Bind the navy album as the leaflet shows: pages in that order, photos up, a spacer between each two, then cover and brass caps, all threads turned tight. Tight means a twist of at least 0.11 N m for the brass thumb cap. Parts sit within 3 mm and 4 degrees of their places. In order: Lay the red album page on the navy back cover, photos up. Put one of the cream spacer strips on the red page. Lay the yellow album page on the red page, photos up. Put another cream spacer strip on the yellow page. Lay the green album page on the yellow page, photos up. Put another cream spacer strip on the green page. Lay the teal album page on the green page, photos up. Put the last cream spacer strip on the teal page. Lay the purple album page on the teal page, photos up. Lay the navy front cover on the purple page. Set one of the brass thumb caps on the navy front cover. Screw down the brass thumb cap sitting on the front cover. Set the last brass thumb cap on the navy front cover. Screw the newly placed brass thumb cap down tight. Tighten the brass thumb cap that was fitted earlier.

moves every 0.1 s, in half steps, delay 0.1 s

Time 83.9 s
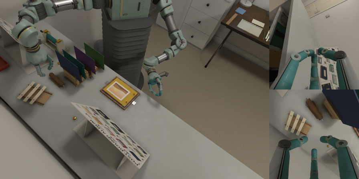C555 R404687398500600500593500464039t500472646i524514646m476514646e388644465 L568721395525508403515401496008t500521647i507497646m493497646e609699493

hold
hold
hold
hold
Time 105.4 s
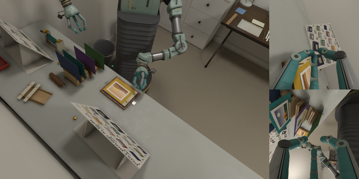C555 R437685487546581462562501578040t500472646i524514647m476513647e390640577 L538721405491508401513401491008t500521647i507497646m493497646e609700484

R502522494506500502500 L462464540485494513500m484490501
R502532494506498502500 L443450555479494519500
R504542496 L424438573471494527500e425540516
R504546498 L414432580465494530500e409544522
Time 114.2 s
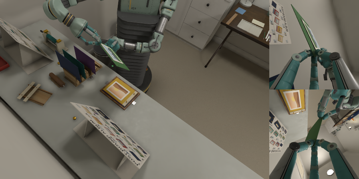C555 R474653425581556485557428539000t500492646i505504646m495504647e411647498 L488676439491446417560430539003t500511647i506496647m492495647e564706490

Lt500474482i471518471m530517472
Lt500475483m529517473
Rt500520488i477486481m526484479 Li472517473
Rt500507496i491495494m510494494
Rt500499500i501500500m499500500
Rt500498500i502501500m498501500
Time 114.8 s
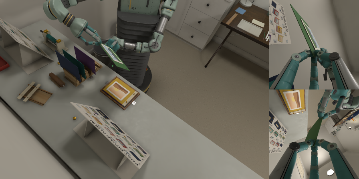C555 R474654425581556485557428539000t500492646i505504646m495504647e411647498 L488676439491446417560430539000t500509645i504497645m494497645e564706490

Rt500497499i502501499m497501499
Rt500497499i503502499m497502499
Rt500488499i510505500m488506499
Rt500483500i515508501m484509500
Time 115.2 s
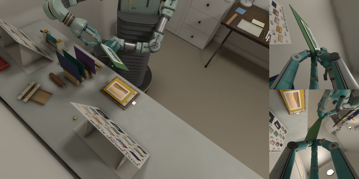C555 R474653425581556485557428539005t500488646i508506646m492506647e411647498 L488676439491446417560430539000t500509645i504497645m494497645e564706490

Rt500487500m486507500
Rt500494501
Ri504502500
hold
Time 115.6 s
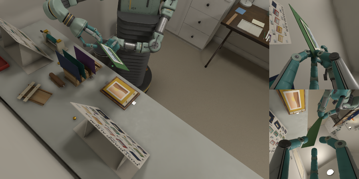C555 R474653425581556485557428539037t500473646i522513646m478513647e411647498 L488676439491446417560430539000t500509645i504497645m494497645e564706490

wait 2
R502496504
R492488506
R478482509
R451476516502502504500
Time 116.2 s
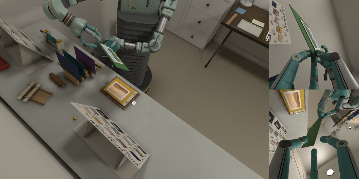C555 R473653425581556485557428539039t500473647i524514646m476514647e411647498 L488676439491446417560430539000t500509645i504497645m494497645e564706490

R429478523506506508500 L504498500
R408492530511512515500 L508504494502500498500
R398510535517516521500 L515516485508500494500
R394528539521522527500 L523532473517500489500e531492483
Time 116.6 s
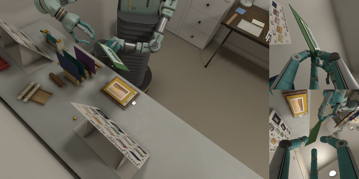C555 R462651428578560484562429534039t500473647i524514646m476514647e408644501 L488676439491446416560430539000t500509645i504497645m494497645e564706490

R396540541525526531500 L530550461523500481500
R398548541526528533500 L534564456529498475500
R402550541526530533500 L534574456533496470500
R404550539526530533500 L528580463538494468500
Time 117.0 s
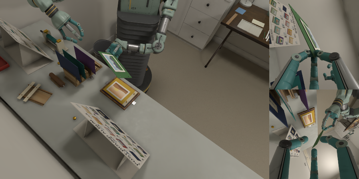C555 R445658434565574483576437517039t500473647i524514646m476514647e403641509 L492685432486458410552420530000t500509645i504497645m494497645e570706487

R406548538526530533500 L523584473538494468500e526504497
R406548536524532533500 L517584487538492466500e514508503
R408548532524532533500 L514584499536490466500e506510508
R408548530524532533500 L516584511536488466500e497518516
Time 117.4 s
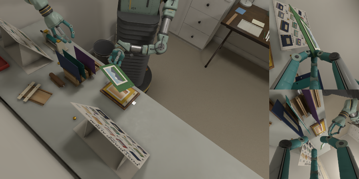C555 R430666439549586484586450495039t500473647i524514646m476514647e400639515 L495698428484479404536408514000t500509645i504497645m494497645e575707487

R411546526524532533500 L515584521536486468500e491522522
R409546524522532535500 L517582527533486472500e489524525
R407546520520532535500 L517578529527486475500e487524527
R403546517520532535500 L515570523521490483500e489522523
